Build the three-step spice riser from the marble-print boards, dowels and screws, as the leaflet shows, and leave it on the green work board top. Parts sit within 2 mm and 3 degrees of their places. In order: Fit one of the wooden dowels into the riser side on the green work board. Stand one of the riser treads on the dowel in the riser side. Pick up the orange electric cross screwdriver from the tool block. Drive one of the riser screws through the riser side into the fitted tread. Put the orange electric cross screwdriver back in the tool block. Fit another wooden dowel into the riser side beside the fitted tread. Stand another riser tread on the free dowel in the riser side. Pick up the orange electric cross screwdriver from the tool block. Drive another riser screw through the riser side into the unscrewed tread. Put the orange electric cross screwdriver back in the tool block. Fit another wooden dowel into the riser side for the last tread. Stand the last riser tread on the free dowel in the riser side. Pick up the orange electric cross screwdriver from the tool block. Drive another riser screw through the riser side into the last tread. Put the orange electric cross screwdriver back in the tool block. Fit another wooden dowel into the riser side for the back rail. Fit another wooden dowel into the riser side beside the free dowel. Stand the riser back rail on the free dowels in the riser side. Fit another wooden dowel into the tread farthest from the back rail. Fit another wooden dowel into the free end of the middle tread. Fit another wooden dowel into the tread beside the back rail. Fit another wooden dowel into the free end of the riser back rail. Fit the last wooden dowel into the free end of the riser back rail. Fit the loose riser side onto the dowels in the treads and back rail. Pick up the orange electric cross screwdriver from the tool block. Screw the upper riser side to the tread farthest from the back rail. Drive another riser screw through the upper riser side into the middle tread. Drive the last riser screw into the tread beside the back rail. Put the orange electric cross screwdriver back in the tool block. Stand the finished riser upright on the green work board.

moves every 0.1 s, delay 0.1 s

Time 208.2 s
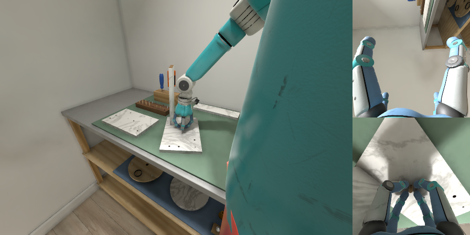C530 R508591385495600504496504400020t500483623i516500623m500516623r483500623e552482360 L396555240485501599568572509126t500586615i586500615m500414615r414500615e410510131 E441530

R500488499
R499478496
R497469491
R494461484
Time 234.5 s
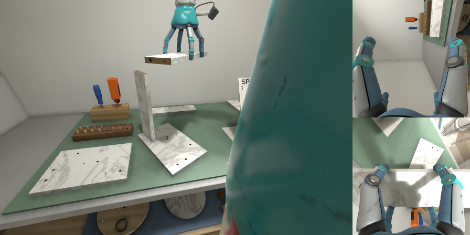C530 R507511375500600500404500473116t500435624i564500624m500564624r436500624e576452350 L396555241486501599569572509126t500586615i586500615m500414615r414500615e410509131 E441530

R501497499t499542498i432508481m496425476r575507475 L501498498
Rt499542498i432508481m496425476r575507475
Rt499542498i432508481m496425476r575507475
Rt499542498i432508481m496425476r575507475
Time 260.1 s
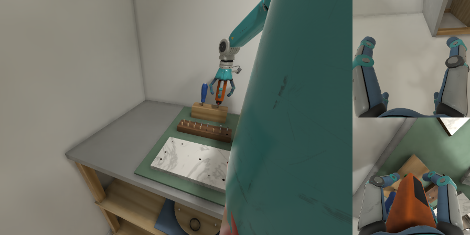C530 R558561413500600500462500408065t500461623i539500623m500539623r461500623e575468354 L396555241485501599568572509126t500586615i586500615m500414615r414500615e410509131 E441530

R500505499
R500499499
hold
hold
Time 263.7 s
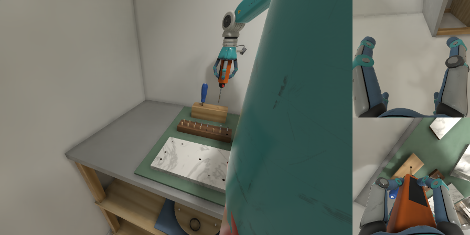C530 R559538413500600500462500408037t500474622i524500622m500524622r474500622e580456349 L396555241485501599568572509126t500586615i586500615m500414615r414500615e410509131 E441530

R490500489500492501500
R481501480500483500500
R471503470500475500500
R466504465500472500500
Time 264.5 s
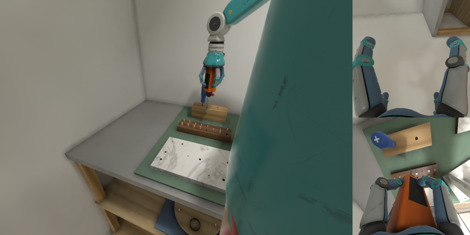C530 R537543391500600500524500403037t500474622i524500622m500524622r474500622e582452347 L396555241485501599568572509126t500586615i586500615m500414615r414500615e410509131 E441530

R485501484500487500500
R493499492499493500500
Rt500537473i454501457r548501456
R500498499i454501457r548501456
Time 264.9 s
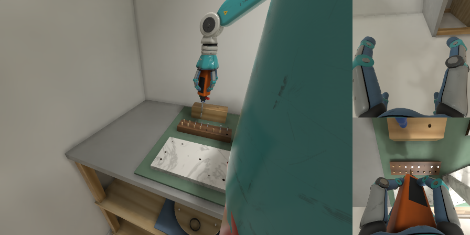C530 R531544385500600499541499409037t500474622i524500622m500524622r474500622e581452348 L396555241485501599568572509126t500586615i586500615m500414615r414500615e410509131 E441530

Ri454501457r548501456
Ri454501457r548501456
Ri454501457m501454456r548501456
Ri454501457m501454456r548501456
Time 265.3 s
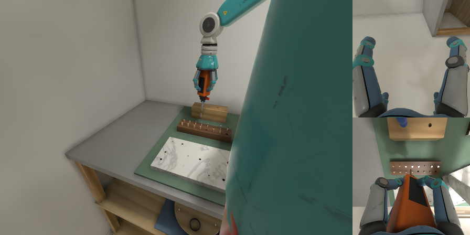C530 R531544385500600499541499409037t500474622i524500622m500524622r474500622e581453348 L396555241485501599568572509126t500586615i586500615m500414615r414500615e410509131 E441530

Ri454501457m501454456r548501456
Ri454501457m501454456r548501456
R501499500i454502457m501454456r548502456
R502502500501500500500i454502457m501454456r548502456
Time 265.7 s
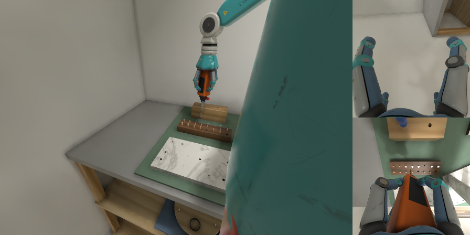C530 R531544385500600499540499409037t500474622i524500622m500524622r474500622e581453348 L396555241485501599568572509126t500586615i586500615m500414615r414500615e410509131 E441530

R503505499i454502457m501454456r548502456
R504507499i454502457m501454456r548502456
R505509499i454502457m501454456r548502456
R505510499i454502457m501454456r548502456
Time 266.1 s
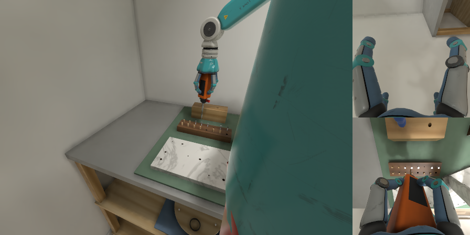C530 R532547385500600500540500409037t500474622i524500622m500524622r474500622e581453348 L396555241485501599568572509126t500586615i586500615m500414615r414500615e410509131 E441530

R503509499501500500500i454502457m501454456r548502456
R502507499i454502457m501454456r548502456
R501505499i454502457m501454456r548502456
R501507499i454502457m501454456r548502456
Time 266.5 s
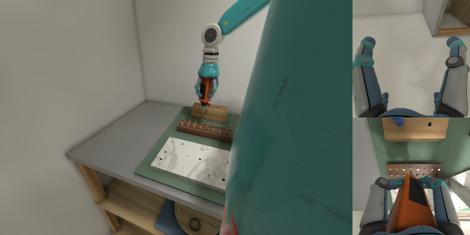C530 R533551385500600501540501408037t500474622i524500622m500524622r474500622e581455349 L396555241485501599568572510126t500586615i586500615m500414615r414500615e410509131 E441530

R501507500i454502457m501454456r548502456
Ri454502457m501454456r548502456
R501507500i454502457m501454456r548502456
Ri454502457m501454456r548502456
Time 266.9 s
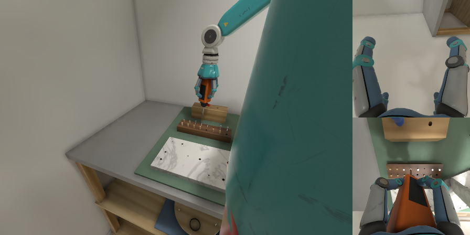C530 R533551386500600501540501409037t500474622i524500622m500524622r474500622e580455350 L396555241485501599568572510126t500586615i586500615m500414615r414500615e410510132 E441530

Ri454502457m501454456r548502456
Ri454502457m501454456r548502456
Ri454502457m501454456r548502456
Ri454502457m501454456r548502456
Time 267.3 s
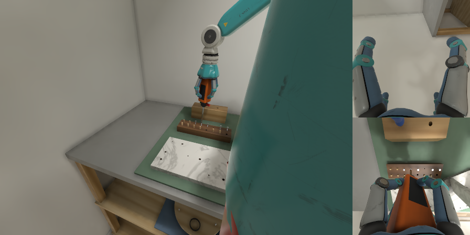C530 R533551386500600501540501409037t500474622i524500622m500524622r474500622e580455350 L396555241485501599568572510126t500586615i586500615m500414615r414500615e410510132 E441530

R502507499i454502457m501454456r548502456
Ri454502457m501454456r548502456
Ri454502457m501454456r548502456
R502504499i454502457m501454456r548502456
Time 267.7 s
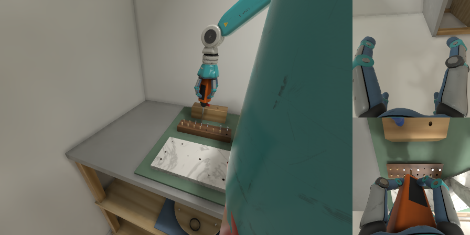C530 R533551386499600501540501409037t500474622i524500622m500524622r474500622e580455350 L396555241486501599568572510126t500586615i586500615m500414615r414500615e410510132 E441530

R502497499
R501489499
R500480500
R500474499
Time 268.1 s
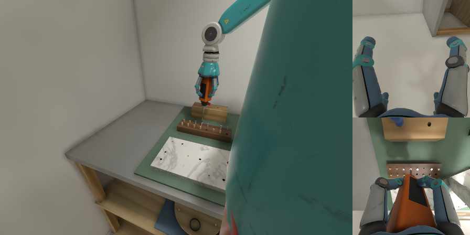C530 R533549385500600500540500409037t500474622i524500622m500524622r474500622e581454348 L396555241486501599568572509126t500586615i586500615m500414615r414500615e410509131 E441530

R501474499
R501481500
R500490500
R500496499
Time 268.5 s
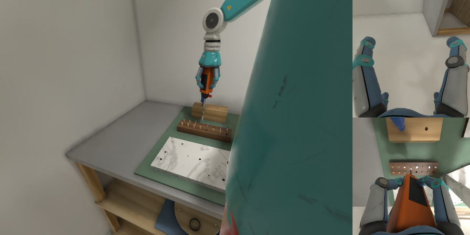C530 R533541385500600501540500409037t500474622i524500622m500524622r474500622e583450346 L396555241485501599568572509126t500586615i586500615m500414615r414500615e409509131 E441530

hold
hold
hold
R496496494
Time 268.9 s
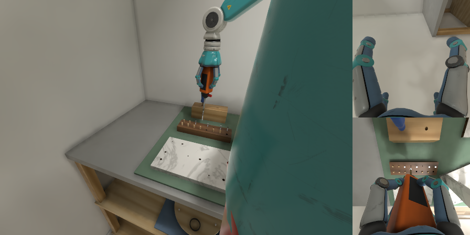C530 R533540385500600500540500409037t500474622i524500622m500524622r474500622e583450346 L396555241485501599568572509126t500586615i586500615m500414615r414500615e410509131 E441530

R489494488
R480491478
R471489469500500501500
R465487463
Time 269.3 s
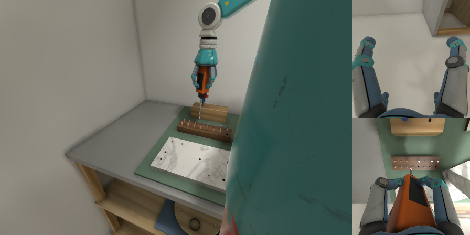C530 R527538378500600501540500409037t500474622i524500622m500524622r474500622e583450346 L396555241485501599568572509126t500586615i586500615m500414615r414500615e410509131 E441530

R461486459499500500500
R461486458
R460486457
R458485455e473515516
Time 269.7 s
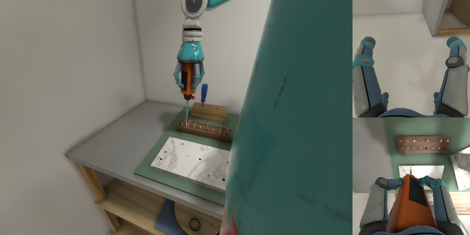C530 R510533361500600501541500409037t500474622i524500622m500524622r474500622e579453349 L396555241485501599568572509126t500586615i586500615m500414615r414500615e410509131 E441530

R457484454
R458484456
R461486458499500500500
R464487460
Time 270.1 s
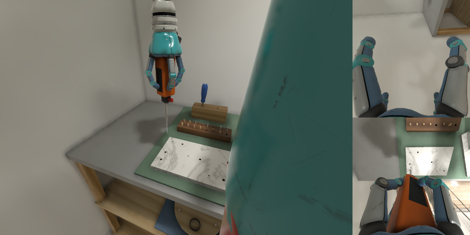C530 R492527342500600501541501409037t500474622i524500622m500524622r474500622e564461357 L396555241485501599568572509126t500586615i586500615m500414615r414500615e410509131 E441530

R468488465
R477490474e467506503
R487493484e481501501
R495496493e491500500
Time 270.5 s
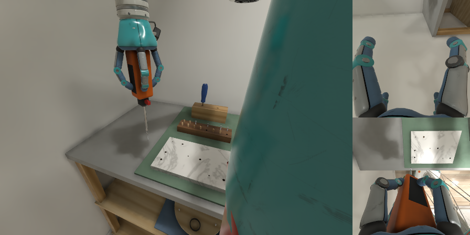C530 R479523329500600501541501409037t500474622i524500622m500524622r474500622e547466360 L396555241485501599569572509126t500586615i586500615m500414615r414500615e410509131 E441530

hold
hold
R501498499
B499500499
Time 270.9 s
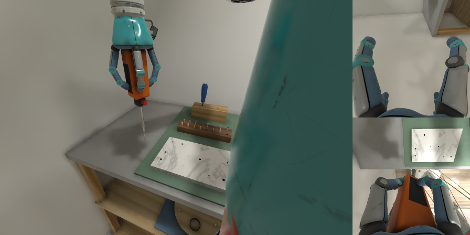C530 R478523328500600501541501409037t500474622i524500622m500524622r474500622e544466360 L396555241485501599568572509126t500586615i586500615m500414615r414500615e410509131 E441530

B494500492
B484500479
B473500464
R506496498 L505497498 B463500450
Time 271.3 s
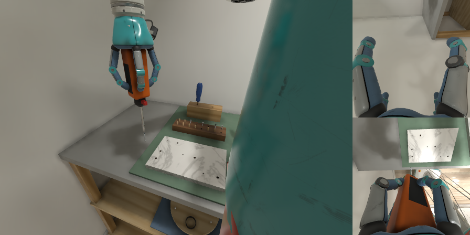C530 R479523328500600500541500409037t500474622i524500622m500524622r474500622e542466361 L396555240486501599569572509126t500586615i586500615m500414615r414500615e410509130 E441530

B455500437
L501498500 B450499426
R500499500500501500500 B447499416
B447499410
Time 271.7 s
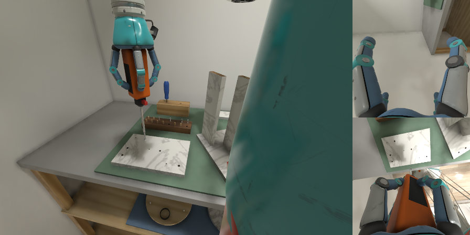C530 R479523329500600500540500409037t500474622i524500622m500524622r474500622e539466362 L396555241486501599568572509126t500586615i586500615m500414615r414500615e409510131 E441530

L501499500 B448498407
B454496412
B462495419
B472495429
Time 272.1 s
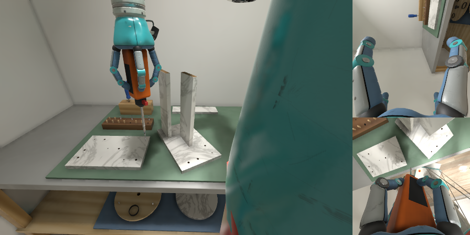C530 R479523329499600501540501408037t500474622i524500622m500524622r474500622e539466362 L396554241485501599568572510126t500586615i586500615m500414615r414500615e409510131 E441530

B482495443
hold
R497498501 L498500500 B500494487
R496499501 L497500499 B500494515
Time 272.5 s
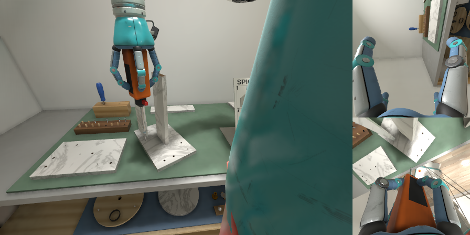C530 R479523329499600501540501408037t500474622i524500622m500524622r474500622e543466360 L396554241485501599568572510126t500586615i586500615m500414615r414500615e410510131 E441530

R498497498500499500500 B500494537
R502496496 L503498495 B500495550
B499497560
R499499501 B499498569
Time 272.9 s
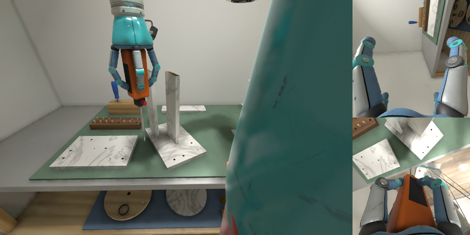C530 R478523328499600500541501409037t500474622i524500622m500524622r474500622e546467360 L396555240485501599568572510126t500586615i586500615m500414615r414500615e407510133 E441530

R498498499 L499499499 B500499575
B501501574
R500498500 B501504570
B501506564
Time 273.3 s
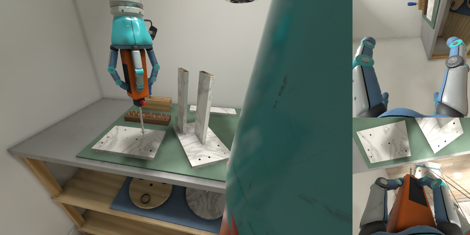C530 R478523328500600500541501409037t500474622i524500622m500524622r474500622e547467359 L396555240485501599568572509126t500586615i586500615m500414615r414500615e407509133 E441530

B500507557
B500509544
B500511532
R501498500 L500499501 B501512516
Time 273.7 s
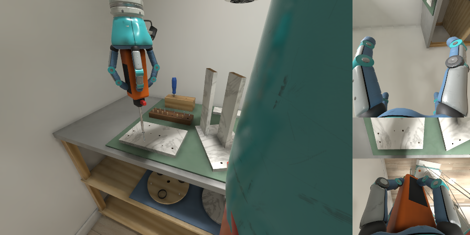C530 R478523328500600500541501409037t500474622i524500622m500524622r474500622e545467360 L396555240486501599568572509126t500586615i586500615m500414615r414500615e408509132 E441530

R502498501 L500499502 B505513505
B517514498
B531514488
B542512479
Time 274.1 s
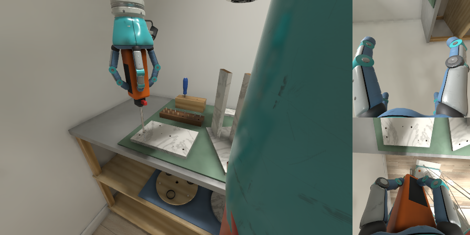C530 R478523328499600501541501409037t500474622i524500622m500524622r474500622e544467360 L395554241485500599568573510126t500586615i586500615m500414615r414500615e410510131 E441530

B547511478
B545511478
B536510477
B522510476
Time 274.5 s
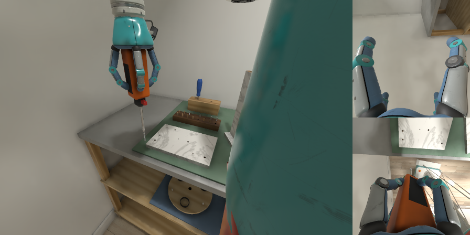C530 R478523328500600500541500409037t500474622i524500622m500524622r474500622e547466358 L396555240486501599569572509126t500586615i586500615m500414615r414500615e412509129 E441530

R505496497 L504497498 B508510475
B500509476
B498508483
B498507481
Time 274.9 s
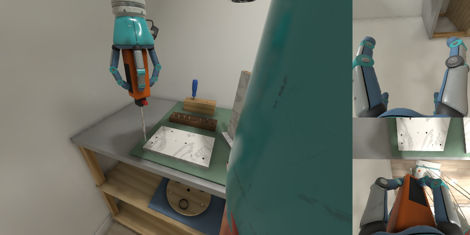C530 R479523328499600500541500409037t500474622i524500622m500524622r474500622e543466360 L396554241486501599568572509126t500586615i586500615m500414615r414500615e410510131 E441530

B498506473
B498506466
B498505460
B498503455
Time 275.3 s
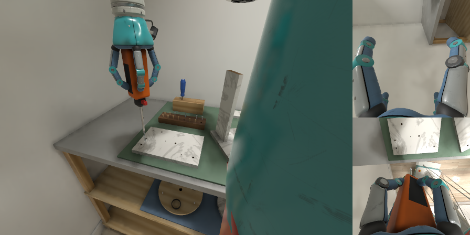C530 R478523328500600500541500409037t500474622i524500622m500524622r474500622e542466361 L396555241486501599568572509126t500586615i586500615m500414615r414500615e411510129 E441530

L500499500 B498502450
B498500442
R501498501 B498499436
R502498500 L501499500 B499497432
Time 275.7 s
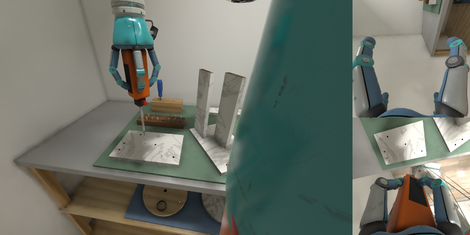C530 R478523328500600500541500409037t500474622i524500622m500524622r474500622e541466361 L396555241486501599568572509126t500586615i586500615m500414615r414500615e412510129 E441530

B499495428
R500498500500501500500 B499493423
L500499501 B499491419
B499489418
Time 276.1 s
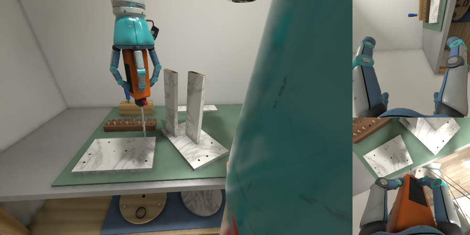C530 R479523329500600500540501408037t500474622i524500622m500524622r474500622e540466361 L396555241486501599568572509126t500586615i586500615m500414615r414500615e412510128 E441530

R500498500 B499487418
B499484415
B499482415
B499479417
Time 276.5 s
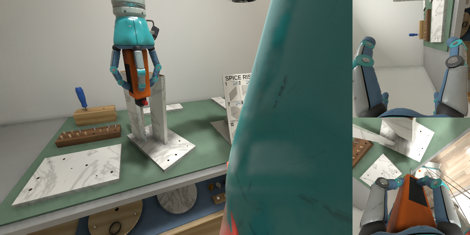C530 R479523329500600500540501408037t500474622i524500622m500524622r474500622e540466361 L396555241486501599568572510126t500586615i586500615m500414615r414500615e413510128 E441530

B499477419
B500474422
B500472431
B499470436
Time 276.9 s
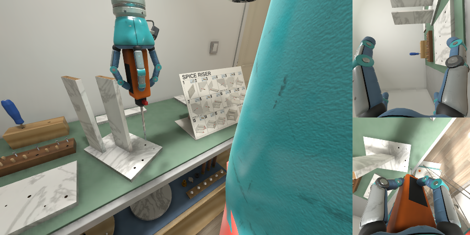C530 R479523329499600500540501408037t500474622i524500622m500524622r474500622e541466361 L396555241486501599568572510126t500586615i586500615m500414615r414500615e412510129 E441530

B498467439
B498465440
B497463441
R500499502 B497461448
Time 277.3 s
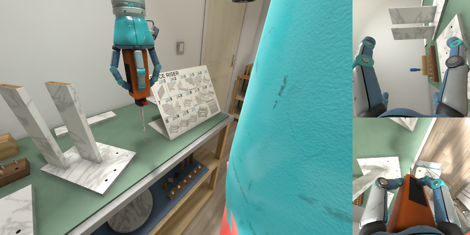C530 R479523329500600500540501408037t500474622i524500622m500524622r474500622e541466361 L396555241486501599568572510126t500586615i586500615m500414615r414500615e412510129 E441530

B497459451
B497457458
R500498500500499500500 B497454473
R499498499 B496453476
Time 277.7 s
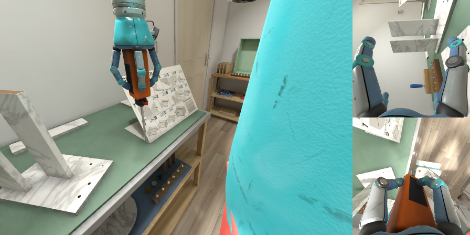C530 R479523329499600500540500408037t500474622i524500622m500524622r474500622e543466360 L396555241485501599568572509126t500586615i586500615m500414615r414500615e410510130 E441530

L501498498 B496452480
B495451483
B495450485
R502497499 B496450485
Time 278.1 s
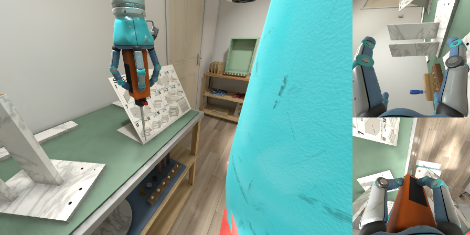C530 R479523329500600500540500409037t500474622i524500622m500524622r474500622e545466360 L396555241485501599569572509126t500586615i586500615m500414615r414500615e410510131 E441530

hold
hold
hold
hold
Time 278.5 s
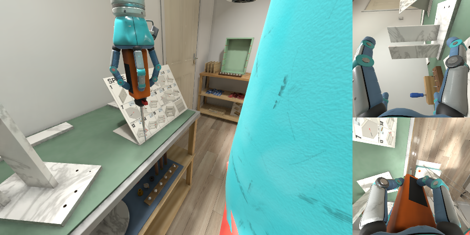C530 R479523329500600500540500409037t500474622i524500622m500524622r474500622e545466360 L396555241485501599569572509126t500586615i586500615m500414615r414500615e410510131 E441530

hold
hold
hold
B503500500
